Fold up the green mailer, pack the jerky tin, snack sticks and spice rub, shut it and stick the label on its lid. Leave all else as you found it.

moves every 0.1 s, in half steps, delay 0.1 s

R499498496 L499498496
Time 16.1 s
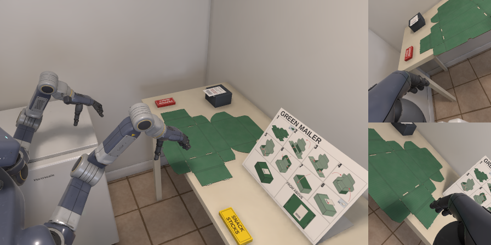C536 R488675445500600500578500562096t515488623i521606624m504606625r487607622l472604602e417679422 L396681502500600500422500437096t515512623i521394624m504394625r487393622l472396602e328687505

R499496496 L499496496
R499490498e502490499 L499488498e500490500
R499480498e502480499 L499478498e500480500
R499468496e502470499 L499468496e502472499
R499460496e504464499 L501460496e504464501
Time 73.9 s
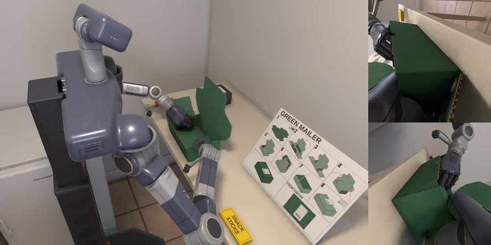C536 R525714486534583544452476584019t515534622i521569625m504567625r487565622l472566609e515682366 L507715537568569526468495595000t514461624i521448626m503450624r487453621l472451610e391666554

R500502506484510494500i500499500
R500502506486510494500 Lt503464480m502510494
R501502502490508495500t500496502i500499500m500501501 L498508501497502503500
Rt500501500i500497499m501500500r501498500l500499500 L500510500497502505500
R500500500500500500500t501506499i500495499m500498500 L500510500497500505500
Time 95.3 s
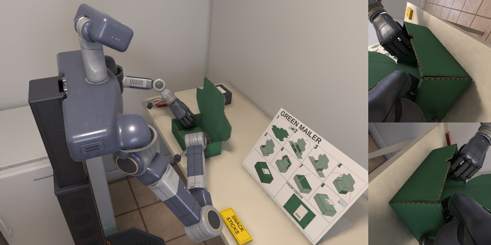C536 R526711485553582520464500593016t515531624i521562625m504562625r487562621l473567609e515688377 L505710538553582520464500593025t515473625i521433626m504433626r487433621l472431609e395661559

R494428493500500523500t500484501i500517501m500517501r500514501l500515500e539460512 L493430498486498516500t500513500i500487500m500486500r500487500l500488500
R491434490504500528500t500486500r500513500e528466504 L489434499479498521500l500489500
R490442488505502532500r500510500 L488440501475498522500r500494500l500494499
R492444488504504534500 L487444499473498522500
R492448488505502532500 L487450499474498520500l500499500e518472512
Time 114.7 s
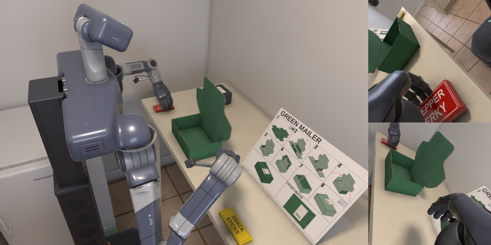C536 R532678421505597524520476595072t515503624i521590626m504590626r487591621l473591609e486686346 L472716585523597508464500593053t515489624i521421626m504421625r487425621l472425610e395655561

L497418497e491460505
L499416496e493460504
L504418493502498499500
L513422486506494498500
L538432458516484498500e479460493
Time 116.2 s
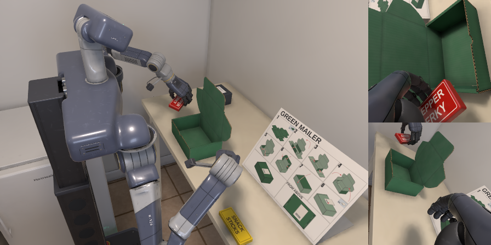C536 R532678421505597524520476595072t515503624i521590626m504590626r487591621l473591609e486686346 L496680538504588548412481543053t515489624i521421626m504421626r487426621l472425610e402619564

L537510412488452489500e652520517
L540516420484452488500m500507498r500502500e651546503
L544520429482454487500e637552490
L551524440480454487500e619542480
L558530450477456486500e599540474
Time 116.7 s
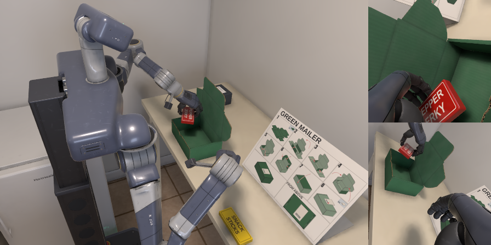C536 R533678421505597524520476595072t515503624i521590626m504590626r487591621l473591609e485686346 L508684516495593536400494502053t514489624i521421626m504421626r487426622l472425610e441629568

L552526462480464487500t501481497
L526514482490480493500
hold
L496498501
hold
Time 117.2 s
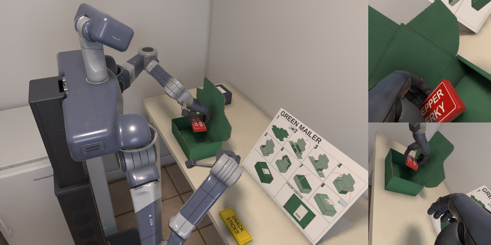C536 R533678420505597524520476595072t515503624i521590626m504590626r487591621l473591609e485686346 L517689510495597524402500481053t515489624i521421626m504421626r487426622l472425610e457636563

Lt502482498
hold
L498498501
hold
L496496501
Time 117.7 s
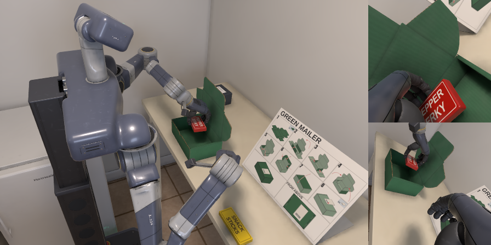C536 R533678420505597524520476595072t515503624i521590626m504590626r487591621l473591609e485686346 L517689510496597524402500481053t516489624i521421626m504421625r487426622l472425610e456636563

hold
L498498501
L498502501
L499526502
L499558504t499481498
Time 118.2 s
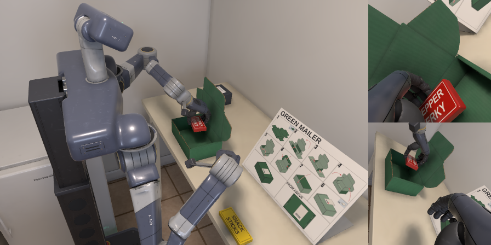C536 R532678420505597524520476595072t515503624i521590626m504590626r487591621l473591609e485686346 L517690510496597524402500481053t516489624i521421626m504421625r487426622l472425610e456636563

L499574504e496536501
L497576505e499534496
L497572505e497536497
L499568504e495536497
L499552502
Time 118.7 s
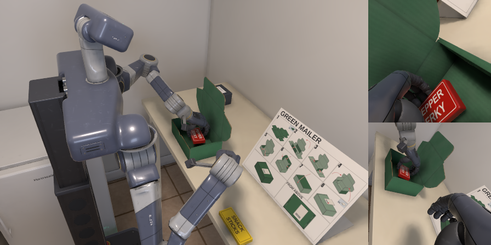C536 R532678421505597524520476595072t515503624i521590626m504590626r487591621l473591609e485686346 L517710511495597524402500481053t515489624i521421626m504421625r487426622l472425610e455645563

L498536501t500484499i499509499m501506499
L498518501t500493500i500504500m500502500r500501500
Lt500501500i500499500m500499500r500499500
Lt500501500i500498500m500498500r500498501l500498500
Lt500503500i500497500m500497500r500496501l500496500
Lt500503500i500496500m500496500r500494501l500495500
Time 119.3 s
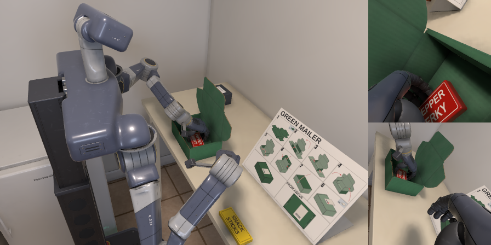C536 R532678420505597524520476595072t515503624i521590626m504590626r487591621l473591609e485686346 L517716512496597524402501481057t515492624i521420626m504420626r487426621l472425610e455650562

Lt500508500i500490500m500490500r500486501l500485499
Lt500504500i500492500r501485500
Lr500487499
Lt500499500r500495499
Ll500499500
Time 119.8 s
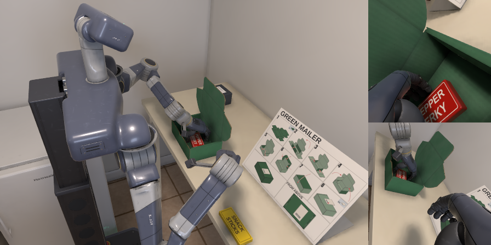C536 R533678421505597524520476595072t515503624i521590626m504590626r487591621l473591609e485686346 L517716512496597524402500481072t515497624i521411626m504410626r488410622l472409609e455650562

hold
L498500499
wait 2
L498498501
R498492501e500490494 L498492501
R498478501e499478496 L498478501e502476499
R498464499e500464500 L498464501e502460499
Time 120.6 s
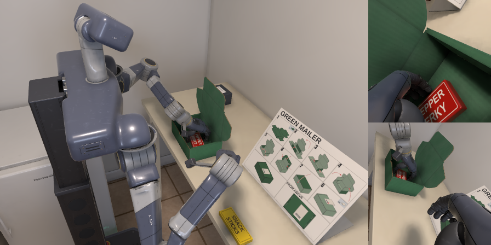C536 R533677421505597524520476595072t515503624i521590626m504590626r487591621l473591609e485685346 L517716512496597524402500481072t515497624i521410626m504410626r487409621l472409609e455650562

R496452499e502456499 L498452499e502454499
R496444499e507450496 L498444499e500452500
R498448501e505452496 L498448499e500454500
R498454501e502454499 L498454501e500456500
R498454501e502456499 L498454501e500456500
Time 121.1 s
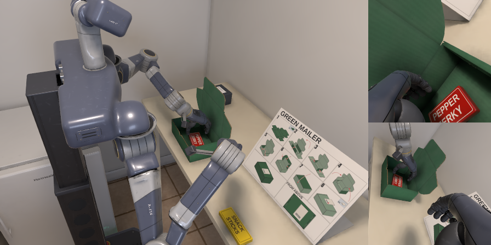C536 R532664420505597524520476595072t515503624i521590626m504590626r487591621l473591609e486673345 L517703511496597524402500481072t515497625i521410626m504410626r487409621l472409609e455637562

R498456501e500458500 L498456501e500456500
R498464501e495462504 L496464501e500460500
R498478499e491474505 L496478501e501470498
hold
R498498501
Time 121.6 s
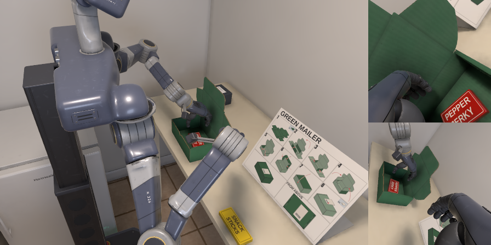C536 R532654420505597524520476595072t515503624i521590626m504590626r487591621l473591609e485662346 L517693512496597524402500481072t515497624i521410626m504410626r487409621l472409609e455626562

R498498501
hold
hold
R495502510498498499500 L458478514490520503500
R491508521496496499500 L421456529481540507500
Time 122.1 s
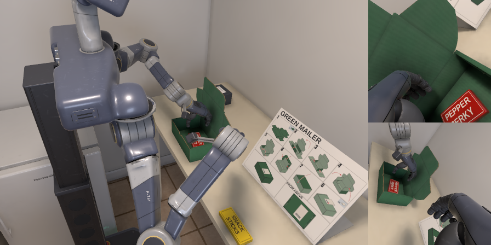C536 R533654420505597524520476595072t515503624i521590626m504590626r487591621l473591609e485662346 L517693512496597524402500481072t515497624i521410626m504410626r487409621l472409609e455626562

R487508527494496500500 L407444545479546508500
R487508527494496500500 L412444550479544508500e333366512
R491508521494496500500 L431448551481536507500e368366484
R498508513 L454452551487528506500e398410471
R499506511498498501500 L469454551488524503500t500502500i500498500m500499500r500499500l500497499e403472474
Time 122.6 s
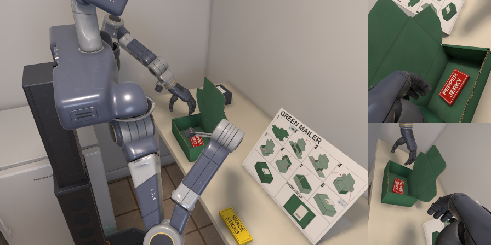C536 R530657427504598518517481597072t515503624i521590626m504590626r487591621l473591609e490661347 L496681522494599509402493519072t515497625i521410626m504410626r487409621l472409609e416599568

R496508516496498501500 L470448563489524505500t500510500i500489500m500490500r500490500l500492497e401536481
R491508521494496502500 L465440581489526505500t500515498i500484498m500484499r500484500l500487494e413558481
R490508524494496500500 L466436593491524505500t500513498
R492510523494496500500 L473434601495520504500l499493496
R492510523494496500500 L482436605497516505500m500498500
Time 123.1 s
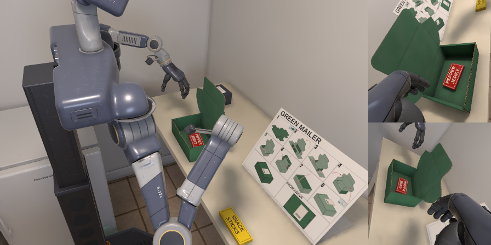C536 R530659431503599514514485598072t515503624i521590626m504590626r487591621l473591609e494660348 L487666541492600501409492541096t515509623i521396625m504396625r487395622l473398604e393603562

R494510523494496502500 L487438606502510506500t500501500e514486504
R494512523494494502500 L489440605505504505500e518476505
R494512523494496500500 L487442608509500504500e518478505
R491510521494496500500 L483446609511494501500e520476505
R490508522494496500500e527486509 L481450607513490501500e517474501
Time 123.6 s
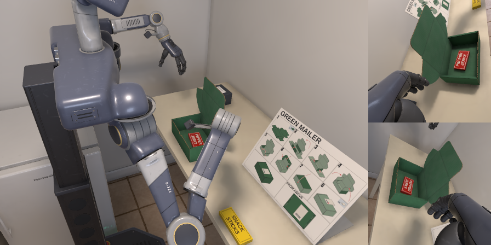C536 R528663438501600508510492599072t515503624i521590626m504590626r487591621l473591609e501658351 L484649571489599504413489548096t515513623i521394624m504394625r487393621l472399604e394601562

R492510523494496500500 L475452607516486499500e513474501
R492510523494496502500 L470456606521482500500e505476496
R491510521496494501500 L461460605525476499500e495492495
R493510521496496499500 L452464601528470496500e481502491
R494508516496498499500 L455474575524474495500
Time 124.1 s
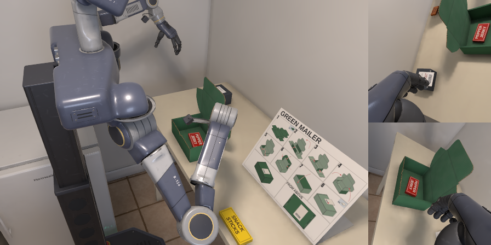C536 R526666444500600502506498600072t515503624i521590626m504590626r487591621l473591609e509655354 L476637601488598518407483532096t515512623i521394624m504394625r487393621l472399604e396596562

R494504508498498501500 L474488534512486499500
R498500499
hold
hold
hold
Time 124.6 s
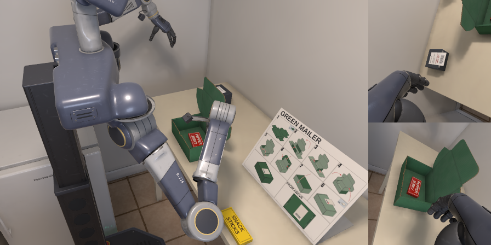C536 R526667447500600500504500600072t515503624i521590626m504590626r487591621l473591609e511655356 L470634612487596526403482518096t515512623i521394624m504394625r487393621l472399604e393596561

hold
R497498497 L498498494
hold
hold
hold
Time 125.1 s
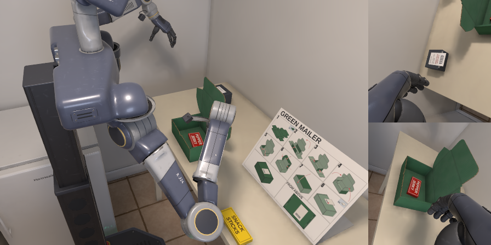C536 R526667447500600500504500600072t515503624i521590626m504590626r487591621l473591609e511655356 L471634612487596527403482518096t515512623i521394624m504394625r487393621l472399604e393596561

hold
L497498497
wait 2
L499498496
hold
Le504516505
Le508538512
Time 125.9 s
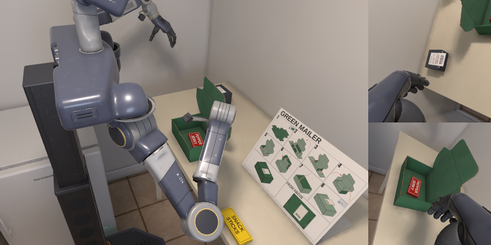C536 R526667447500600500504500600072t515503624i521590626m504590626r487591621l473591609e511655356 L471634611487596527403482518096t515512623i521394624m504394625r487393621l472399604e393596561

Le510546514
Le512534511
hold
hold
hold
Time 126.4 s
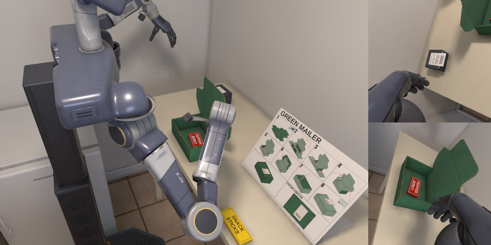C536 R526667447500600500504500600072t515503624i521590626m504590626r487591621l473591609e511655356 L471634611487596527403482519096t515512623i521394624m504394625r487393621l472399604e394604563

hold
B500500497
B502501489
B503501480
B504502472
B505502464
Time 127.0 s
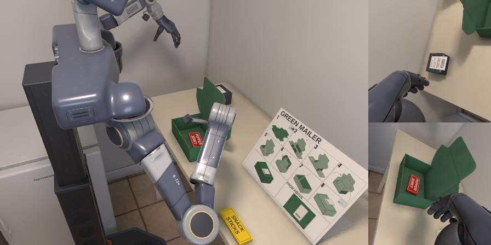C536 R526667443500600500508500600072t515503624i521590626m504590626r487591621l473591609e509655354 L478634610489596527404482523096t515512623i521394624m504394625r487393621l472399604e399604564

B507502455
B508502448
B509503441
B510504435
B511504430
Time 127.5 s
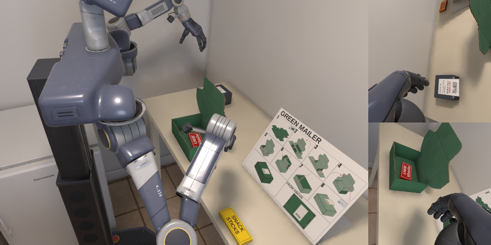C536 R529667427500600500527500596072t515503624i521590626m504590626r487591621l473591609e496655343 L514634600494596529410482541096t515512623i521394624m504394625r487393621l472399604e425604570

B511504426
B512504423
B512504421
B513504419
B513504418
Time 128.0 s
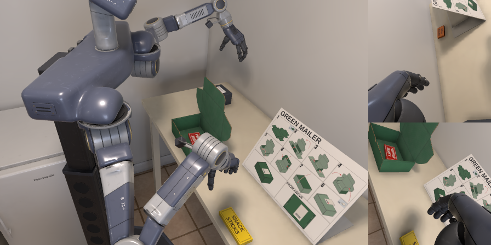C536 R527667402500600500554500584072t515503624i521590626m504590626r487591621l473591609e471655332 L562634572502596529426482565096t515512623i521394624m504394625r487393621l472399604e467604569

B512504419
B512503421
R496498499 B512503424
B511504427
B510504431
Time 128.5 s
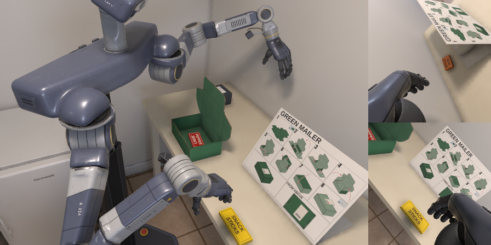C536 R517667378500600500576500564072t515503624i521590626m504590626r487591621l473591609e443655327 L601634530511596527448482584096t515512623i521394624m504394625r487393621l472399604e510604555

B510503436
B509503443
B507503450
B506502457
B506502465
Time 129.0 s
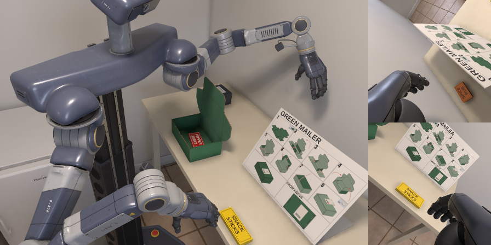C536 R506667363500600500589500546072t515503624i521590626m504590626r487591621l473591609e421655330 L621634492517596524468482593096t515512623i521394624m504394625r487393621l472399604e539604536

B504502473
B502501482
B501500491
hold
hold
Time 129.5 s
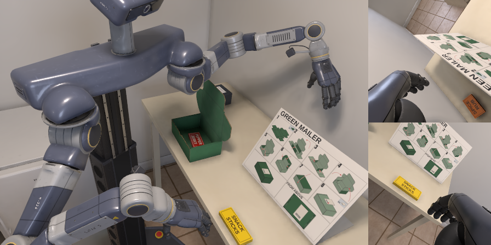C536 R501667358500600500592500539072t515503624i521590626m504590626r487591621l473591609e412655332 L626634479518596523475482595096t515512623i521394624m504394625r487393621l472399604e549604527

hold
hold
hold
hold
hold
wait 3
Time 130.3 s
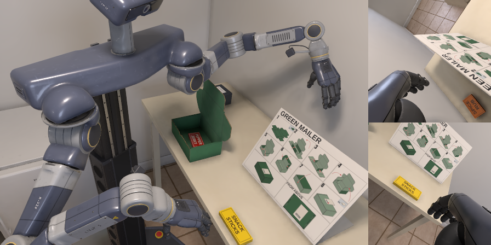C536 R501667358500600500592500539072t515503624i521590626m504590626r487591621l473591609e413655332 L626634479519596523475482595096t515512623i521394624m504394625r487393621l472399604e549604527

hold
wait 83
R537516533 L503526510496504499500
R575532566 L509554518491506498500
R592540580 L514566521491506498500
R592542580e599506499 L516566520491508498500e497542503
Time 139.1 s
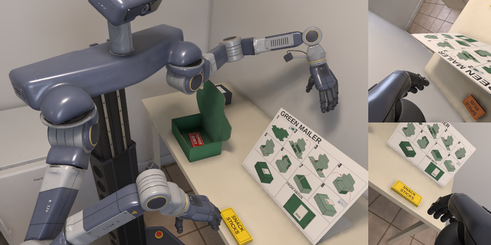C536 R511671367500600500592500539072t515503624i521590626m504590626r487591621l473591609e422655331 L627641481520596519478486596096t515512623i521394624m504394625r487393621l472399604e548609528

R586548575e594506508 L514564521489508499500e498540501
R581552571e587512521 L510562520489506499500
R576558568e581516529 L507562519491506498500
R573562566e576516532 L509562518491508498500
R574566564e571514538 L514564519491508498500
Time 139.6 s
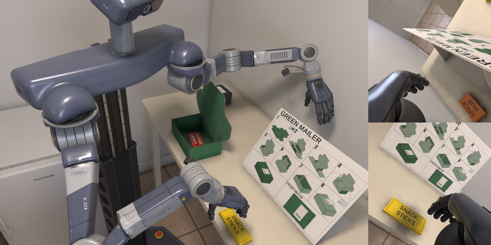C536 R534686386499600500592501539072t515503624i521590626m504590626r487591621l473591609e447658334 L631660486521597508484495599096t515512623i521394624m504394625r487393621l472399604e547621528

R569562559e565510540 L513560517491506498500
R540538538 L505536509496504499500
R512512513 L497510503
R498500501501502498500
hold
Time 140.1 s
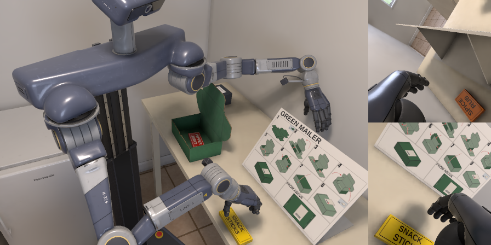C536 R547696396500600499592500539072t515503624i521590626m504590626r487591621l473591609e460660341 L634670489522598503488500599096t515512623i521394624m504394625r487393621l472399604e548628526

hold
hold
hold
L500498500
R498498501 L500496500
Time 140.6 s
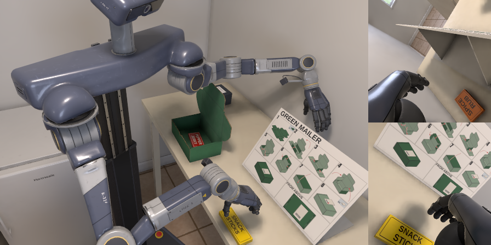C536 R547696397500600500592500539072t515503624i521590626m504590626r487591621l473591609e460660342 L634670489522597503488500599096t515512623i521394624m504394625r487393621l472399604e548628526

hold
hold
hold
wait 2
Le502488501
Le500466508
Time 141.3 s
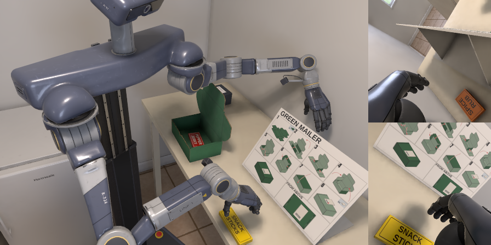C536 R547696397500600500592500539072t515503624i521590626m504590626r487591621l473591609e460660342 L635670489522597503488500599096t515512623i521394624m504394625r487393621l472399604e549628525

Le501452510
Le502448508
Le503450503
Re500496500 Le506452498
R498500499e499496498 L498498499e507452496
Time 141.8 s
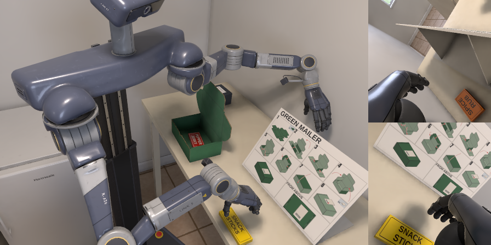C536 R547696397500600500592500539072t515503624i521590626m504590626r487591621l473591609e460660342 L634670489522597503488499599096t515512623i521394624m504394625r487393621l472399604e548616528

Re502500499 Le508454491
Le505452490
hold
Le505490495
hold
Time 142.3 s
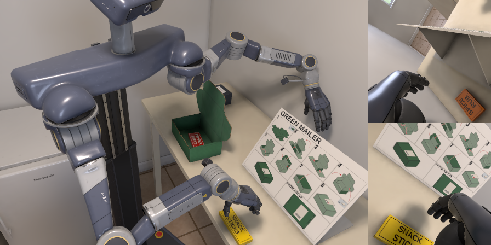C536 R547696396500600500592500539072t515503624i521590626m504590626r487591621l473591609e460660342 L635670489522597503488500599096t515512623i521394624m504394625r487393621l472399604e549604526

hold
hold
hold
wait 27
L492540509e495538505
L487582518e496564509
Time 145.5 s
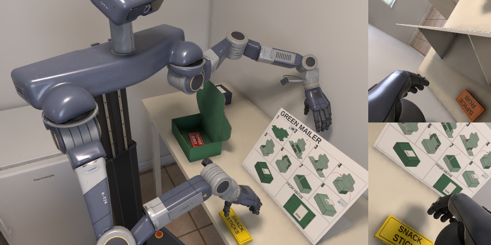C536 R547696396500600500592500539072t515503624i521590626m504590626r487591621l473591609e460660342 L635671489522597503488500599096t515512623i521394624m504394625r487393621l472399604e549604526

L485600521500498500500e497564503
L490598515e501560496
L495592504e509558487
R496502499 L500584485e516554477
R498518499 L510562468499498498500e523540471
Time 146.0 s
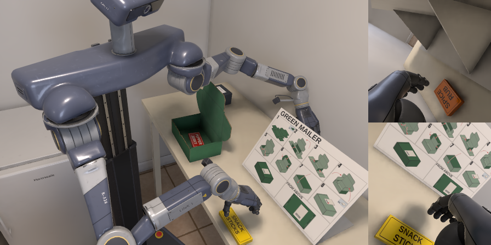C536 R547696397500600500592500539072t515503624i521590626m504590626r487591621l473591609e460660342 L633697492522598503487500599096t515512623i521394624m504394625r487393621l472399604e549620526

R498540501 L516544456499496498500
R497548503 L519534451
R496546501 L518528453
R496546501 L512530468
R496546501 L504534484
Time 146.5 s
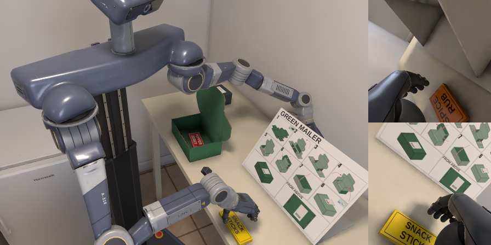C536 R547707397500600500592500539072t515503624i521590626m504590626r487591621l473591609e457663344 L638709481522597503486500599096t515512623i521394624m504394625r487393621l472399604e556629518

R496548501 L498536494500500500500
R497544503 L498534499
R498526501 L496522499
hold
hold
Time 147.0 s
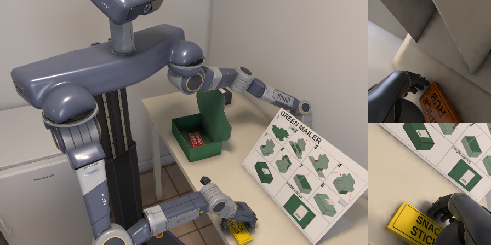C536 R547718397500600500592500539072t515503624i521590626m504590626r487591621l473591609e455667347 L638718479522598503486500599096t515512623i521394624m504394625r487393621l472399604e557635512

Rt500505500i500497500m500496500r500496500l499496501 Lt500491501i500508501m500505500r500505500l500505502
Rt500506500i500496500m500495500r500495500l499495501 L498496501t500490501i500510501l500505503
Rt500506500i500496500r500495500l500496500 Lt500491501i500509501m500506500r500505500l500505503
Rt500506500i500496500m500495500r500495500l500501499 Lt500493500i500507500m500506500r500505500l500505502
Rt500505500i500496500m500495500r500495500l499503498 Lt500498500i500507500m500506500r500505500l500504502
Rt500505500i500496500m500495500r500495500l499504498 Li500501500m500506500r500505500l500505502
